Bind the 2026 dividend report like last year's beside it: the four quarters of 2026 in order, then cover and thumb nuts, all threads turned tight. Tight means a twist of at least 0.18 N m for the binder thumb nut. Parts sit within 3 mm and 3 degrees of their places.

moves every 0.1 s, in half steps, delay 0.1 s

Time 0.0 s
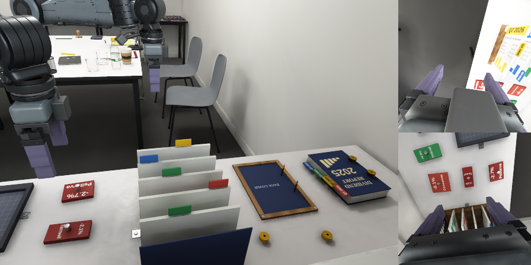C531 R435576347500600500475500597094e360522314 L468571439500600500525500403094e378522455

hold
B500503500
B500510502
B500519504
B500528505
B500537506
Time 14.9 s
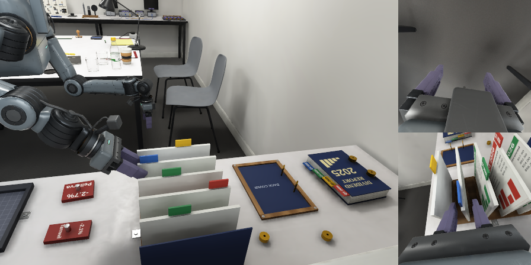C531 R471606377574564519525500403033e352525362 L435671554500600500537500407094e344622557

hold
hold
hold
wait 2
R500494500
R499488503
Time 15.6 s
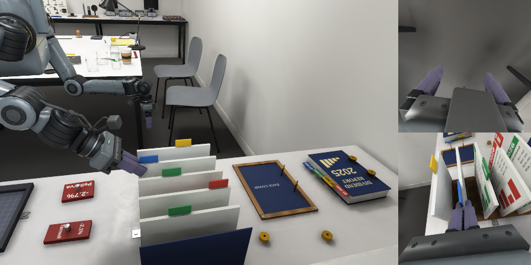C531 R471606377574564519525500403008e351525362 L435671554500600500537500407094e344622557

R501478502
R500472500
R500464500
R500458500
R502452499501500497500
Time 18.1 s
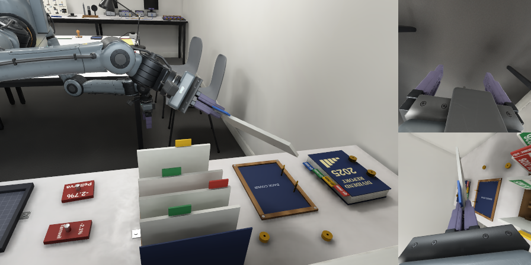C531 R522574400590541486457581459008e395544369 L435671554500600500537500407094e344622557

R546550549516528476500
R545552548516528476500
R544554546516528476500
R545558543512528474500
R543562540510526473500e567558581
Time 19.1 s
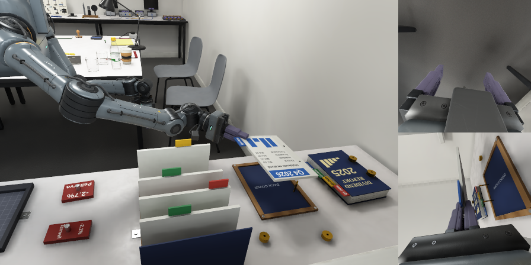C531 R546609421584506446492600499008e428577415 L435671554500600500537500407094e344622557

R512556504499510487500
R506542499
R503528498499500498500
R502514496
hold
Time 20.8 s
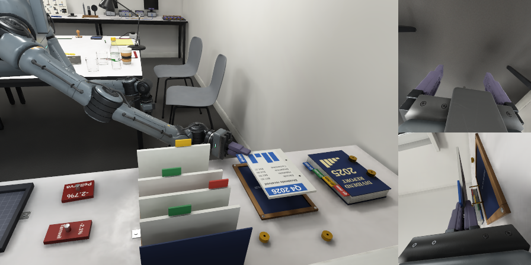C531 R549623422581499441500600499008e429586432 L435671553500600500537500407094e344622557

R500510500
R500506500501500502500
R500504500
R501506497502500503500
R500508500503500505500
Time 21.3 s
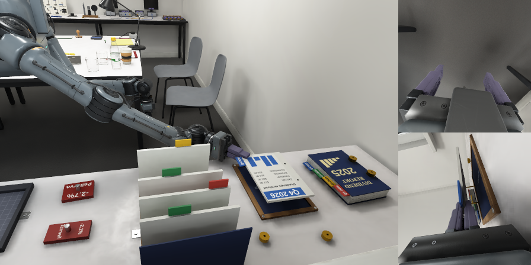C531 R549626422581502441498600501008e428586431 L435671554500600500537500407094e344622557

R500506500503500505500
R502506499503500505500
R501508497504500507500
R501506497504500507500
R501504497503500505500
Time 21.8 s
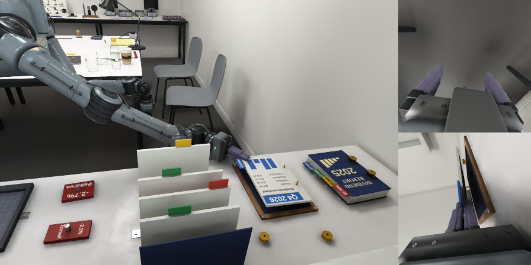C531 R549628422581510442492600505008e428586428 L434671554500600500537500407094e344622557

R502506499503500505500
hold
hold
R500500500501500502532
hold
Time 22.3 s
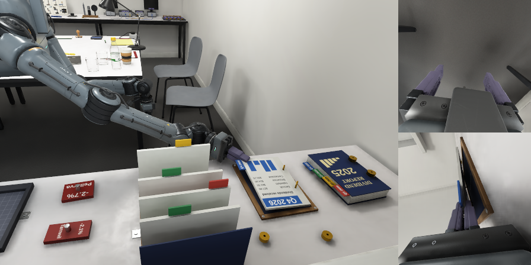C531 R549629422580513442489599507008e428585427 L434671554500600500537500407094e344622557

hold
hold
hold
hold
R498500501
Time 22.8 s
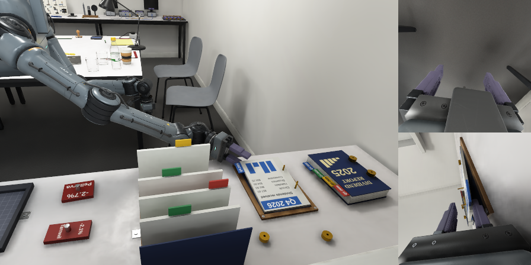C531 R549629422580514442489599508040e428585427 L435671554500600500537500407094e344622557

R486502508
R474502518
R466500525
R464496526
R471484522
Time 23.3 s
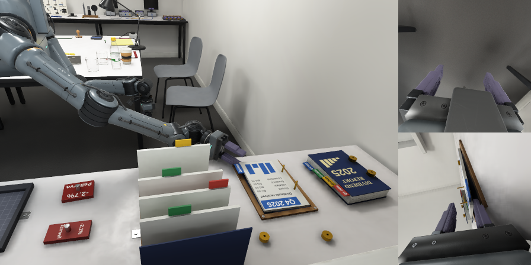C531 R543629426580514442489599508040e427585422 L434671553500600500537500407094e344622557

R482470516498500501500
R510450508493496504500e510470478
R534432498488492507500
R537418487482486513500
R526412477475478517500
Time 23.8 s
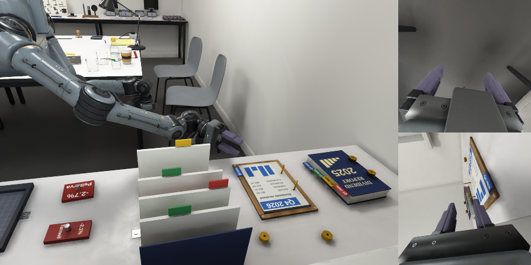C531 R544616429582514445484599501040e428577413 L435671554500600500537500407094e344622557

R503412463472474519500
R483418452470474520500
R469426444470472520500
R459434440470470520500
R454444435470470520500
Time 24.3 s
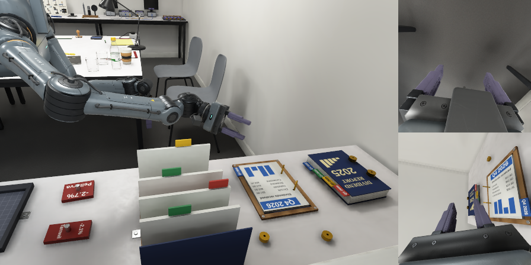C531 R541593416591517463470590468040e415561386 L435671554500600500537500407094e344622557

R450454429472470519500
R448464426472470519500
R448472422471472518500
R447480420473472517500
R447486420473470517500
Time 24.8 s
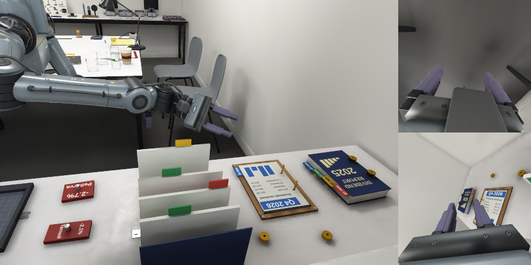C531 R526582396595526483469570436040e392544368 L435671553500600500537500407094e344622557

R447490415472470515500
R447496415473472514500
R447500415473472514500e437468484
R447502415473472514500e440468490
R445506416473472514500e455468495
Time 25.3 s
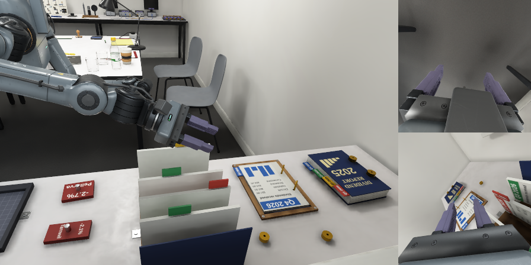C531 R511580373593538500482546413040e373532362 L435671554500600500537500407094e344622557

R444510415472470515500
R447512415473470514500
R445516416473472514500
R443520417473472514500
R443528417472470515500
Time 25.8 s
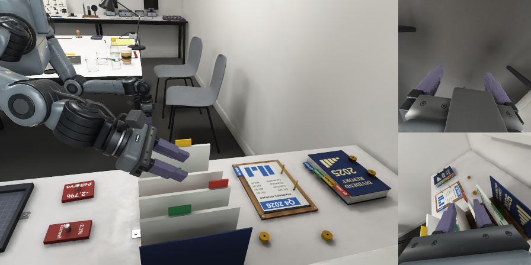C531 R495584349584552513503519402040e366524363 L435671554500600500537500407094e344622557

R446540425472470515500
R451554438473472514500
R470566466485482509500
R491568489495494503500
R500558500498500501500
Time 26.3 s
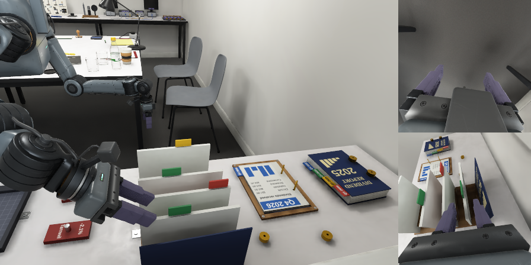C531 R483598333574564520525501403040e371526363 L435671553500600500537500407094e344622557

R500542500
R499522498
hold
hold
R501500502
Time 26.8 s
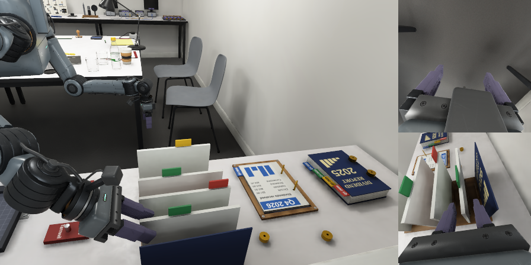C531 R483605333574565519525500403040e373528363 L435671554500600500537500407094e344622557

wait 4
R498502501
hold
R500500500
hold
R500500500500500500460
R500500500
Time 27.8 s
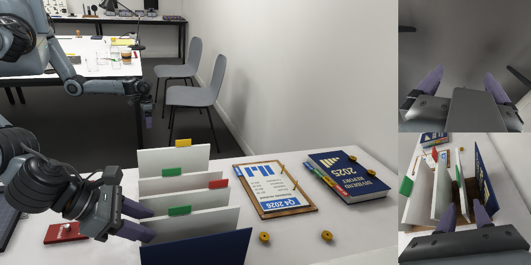C531 R483606334574565519525500403040e373528363 L435671554500600500537500407094e344622557

hold
hold
hold
hold
hold
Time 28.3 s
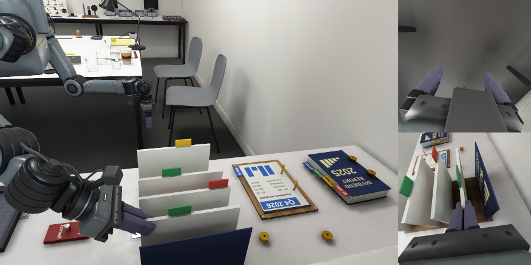C531 R483606334574565519525500403008e373528363 L435671554500600500537500407094e344622557

hold
R500496500
R500492500
R500482500
R501474502
R502468499
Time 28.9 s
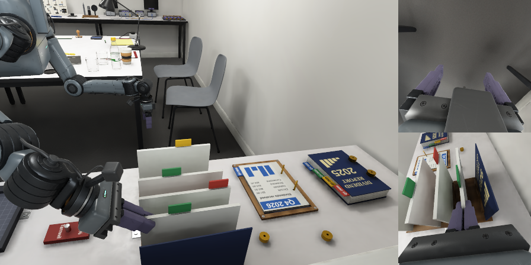C531 R483603334573565519525500403008e372526363 L434671554500600500537500407094e344622557

R502460499e487492498
R500456500501500497500
R501448502
R503444498502502499500
R511438498506506499500
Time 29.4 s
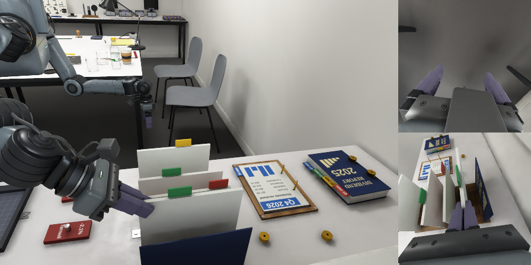C531 R483590334574565519524500403008e369521364 L434671554500600500537500407094e344622557

R520426498510514501500
R531414500515520502500
R541410506520524502500
R549412512522528501500
R554424524526532501500
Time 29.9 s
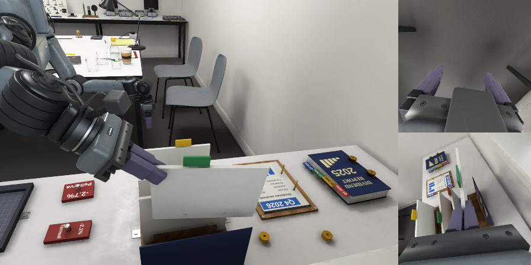C531 R492567335575565513504516401008e372515366 L434671554500600500537500407094e344622557

R555440537529534499500
R553458550528534497500
R549476562530534496500
R547492570531532493500
R548504576530532491500
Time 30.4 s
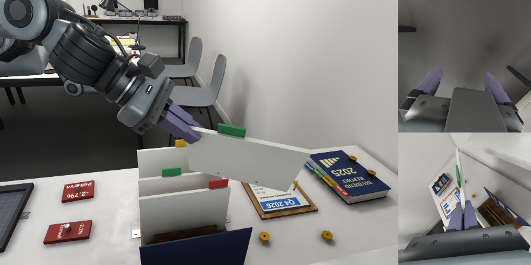C531 R507558349579561505473543414008e378517367 L435671554500600500537500407094e344622557

R546512580529532490500
R544518581528532488500
R543524584527530486500
R542528582526530485500
R542532582525530483500
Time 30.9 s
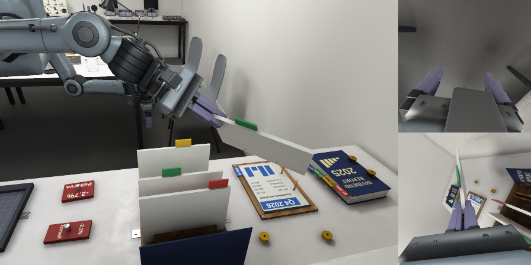C531 R519564372585552493455566440008e385529366 L434671554500600500537500407094e344622557

R542534582523530479500
R541536580520530479500
R538540578520528479500
R538542575519528477500
R539546572516528476500
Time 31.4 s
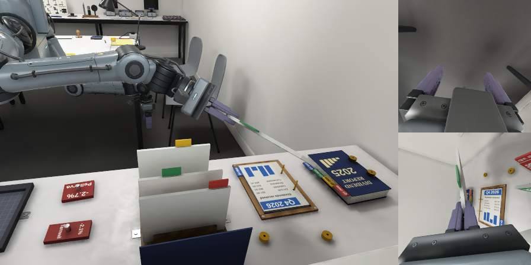C531 R530575394590537476457585469008e400551372 L434671554500600500537500407094e344622557

R538548571515526475500
R536554567514526473500
R534560561514526473500
R534564557511524472500
R534570549509522472500
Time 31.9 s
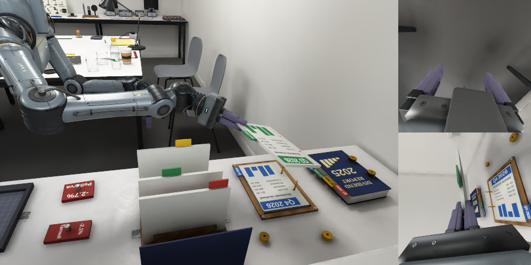C531 R540591412588520457474596491008e415573391 L434671554500600500537500407094e344622557

R532576541507522470500
R528578530507518473500
R525580522503514475500e533542613
R519574512502512480500e523536608
R512562504501508486500
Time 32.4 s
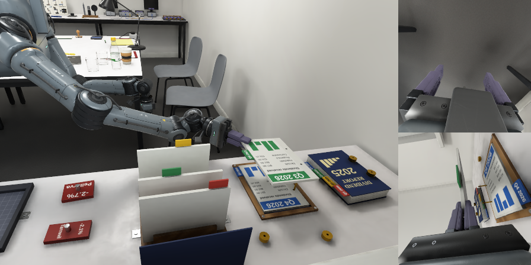C531 R548613421582502443497600500008e427586422 L434671554500600500537500407094e344622557

R507550500499504491500
R502536496
R500520496
R500508496
hold
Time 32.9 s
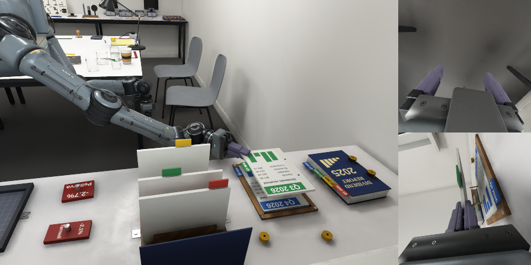C531 R548622421581500442500600500008e427590433 L434671554500600500537500407094e344622557

hold
hold
R502506499
R504512500
R503510501
R500508500500500500500
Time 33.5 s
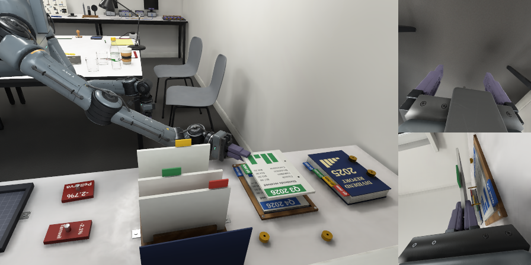C531 R549624421581500442500600500008e427590436 L434671553500600500537500407094e344622557

R500508500
R501506497499500503500
R499506498502500503500
R497508499502500503500
R498506501502500503500
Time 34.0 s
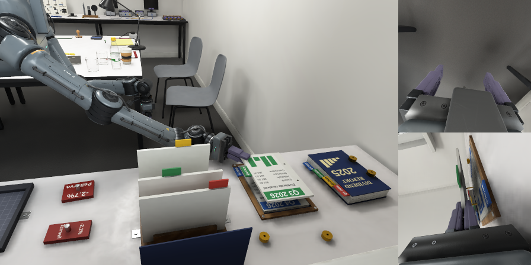C531 R549626421581503442497600502008e426590435 L434671554500600500537500407094e344622557

R500504500502500503500
R501504497502500503500
R501504497502500503500
R500504500502500503500
R500504500502500503500
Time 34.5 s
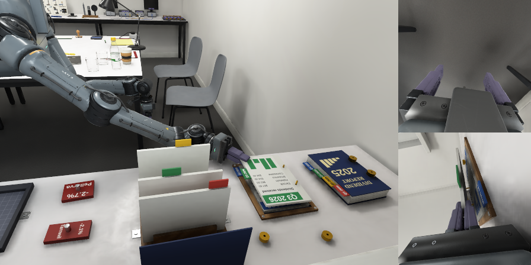C531 R549628421581509442493600505008e426590432 L434671554500600500537500407094e344622557

hold
hold
hold
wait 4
R499498498500500500531
hold
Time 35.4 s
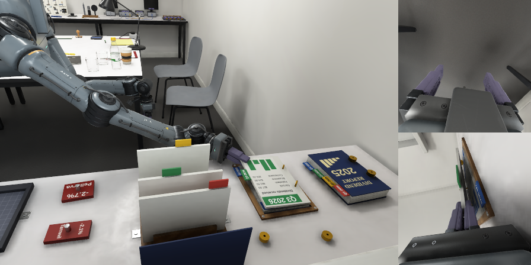C531 R549629421581511442491599506008e426590431 L434671554500600500537500407094e344622557

hold
R500500500
hold
hold
R492500507
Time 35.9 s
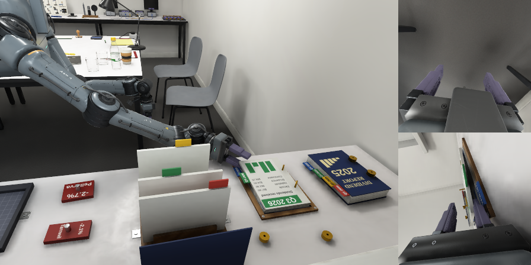C531 R549628421581511442491599506039e426590431 L435671554500600500537500407094e344622557

R479500515
R468500521
R463500524
R467492522
R475478520
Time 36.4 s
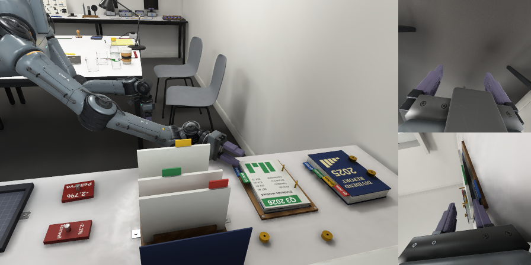C531 R541628426581511442491599506039e424591425 L434671553500600500537500407094e344622557

R495462515495498503500
R527444514488492507500
R542428507479484512500
R532420499471476518500
R506424487466470521500
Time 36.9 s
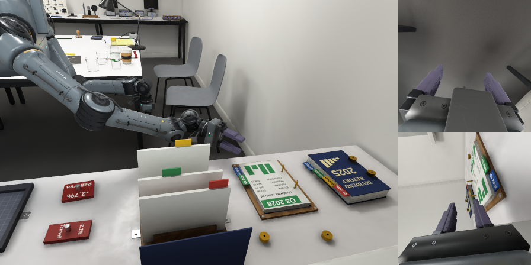C531 R545614429585511449484598493039e425583415 L435671554500600500537500407094e344622557

R479434477464468522500
R458444474464468522500
R445450470465468519500
R436454468465466519500
R428458466465466519500
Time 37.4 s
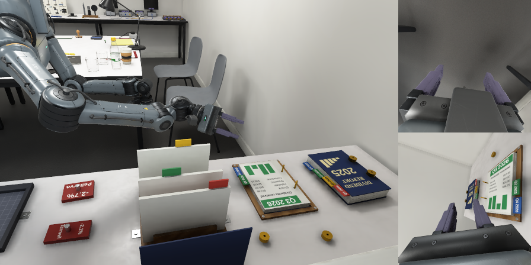C531 R536596423595515472473585454039e411566384 L435671554500600500537500407094e344622557

R423462462465468519500
R421468461466468521500
R416474462466466521500
R412478459466466521500
R411484458466468521500e406406468
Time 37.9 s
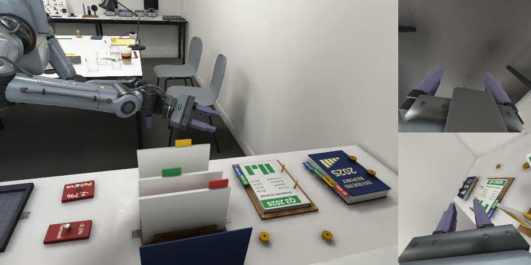C531 R514587413596527495480558421039e388539366 L435671554500600500537500407094e344622557

R411490458466468521500e406414480
R411498458466466521500e410420491
R411506458466466521500
R411514458467466520500
R410522456467466520500
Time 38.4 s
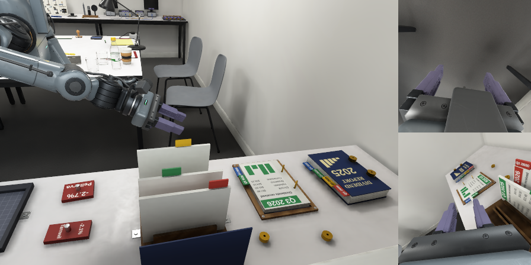C531 R489586401588546512500526403039e364517364 L435671554500600500537500407094e344622557

R414528458466468521500
R421534461466468521500
R441546472474474515500
R472562484488488507500
R492562495
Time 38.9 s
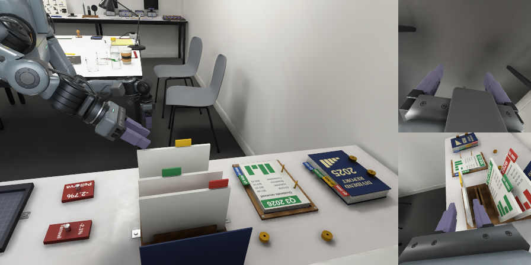C531 R469596392574564519524500403039e357507368 L434671553500600500537500407094e344622557

R500550500
R500532500500500500500
R500514500
hold
hold
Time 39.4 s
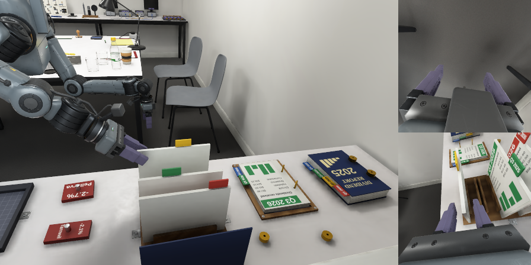C531 R468606392574564519525500403039e361511366 L435671554500600500537500407094e344622557

R500500500500500500461
hold
hold
hold
hold
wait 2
